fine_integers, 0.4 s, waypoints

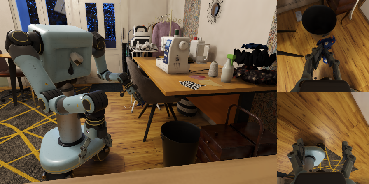R 621 -241 591, -13 0 -99, 0 -100 0, 104. L 414 358 550, 58 21 -79, 35 -94 0, 2. Camera 1071 -567 1032, -56 76 -33, 80 60 0
62077,-24083,59118,-31319,15,2001,10400,41380,35840,55012,-28211,-5013,-9685,236

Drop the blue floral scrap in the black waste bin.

61890,-24086,57137,-31305,5,2074,10400,41489,35808,54021,-28215,-4910,-9653,0
